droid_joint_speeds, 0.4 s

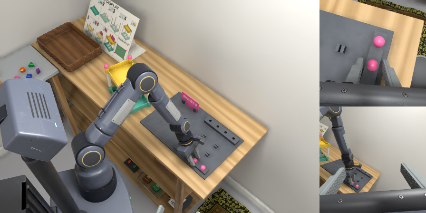R joints 6 -31 -19 139 67 65 39, 301 -158 446, 60 80 -7, 74 -52 43, 110. L joints 10 47 -4 105 29 14 88, 508 189 39, 28 -34 -90, -76 -65 1, 37. Torso joints 583. Base. Camera 174 -429 1327, 16 59 -79, 97 -26 0

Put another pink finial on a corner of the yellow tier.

[0.00, 0.00, 0.00, 0.00, 0.00, 0.00, 0.00, 0.00, -0.02, -0.01, -0.01, 0.01, 0.00, 0.01, 0.01, 1.00, 0.000, 0.000, 0.000, 0.000]
